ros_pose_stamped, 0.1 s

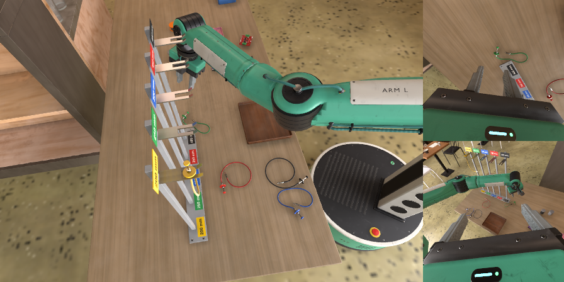R 573 -76 627, 21 83 -52, 97 -25 -1, 110. L 836 279 186, 18 14 -97, -98 12 -16, 40. Camera 416 732 829, 30 -39 -87, -87 -49 -8
right_pose: {position: {x: 0.5733, y: -0.0756, z: 0.6269}, orientation: {x: -0.691, y: -0.534, z: -0.383, w: 0.303}}
right_gripper: {position: 0.1100}
left_pose: {position: {x: 0.8355, y: 0.2785, z: 0.1861}, orientation: {x: -0.665, y: 0.738, z: -0.008, w: 0.113}}
left_gripper: {position: 0.0401}

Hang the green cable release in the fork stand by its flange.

right_pose: {position: {x: 0.5726, y: -0.0755, z: 0.6272}, orientation: {x: -0.690, y: -0.534, z: -0.383, w: 0.303}}
left_pose: {position: {x: 0.8438, y: 0.2846, z: 0.1748}, orientation: {x: -0.665, y: 0.738, z: -0.012, w: 0.116}}
